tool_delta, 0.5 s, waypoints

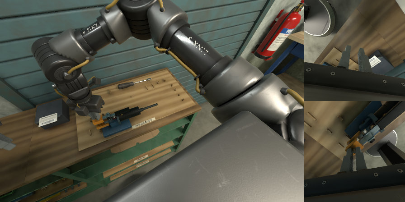R -239 455 272, -1 100 -1, 99 0 -11, 9. L -467 401 139, 0 100 0, -81 0 59, 20. Base. Head -30 52. Camera 595, 0 79 62, 100 0 0

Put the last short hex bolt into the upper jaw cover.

R500500505500500500491 L500500500 B500500500
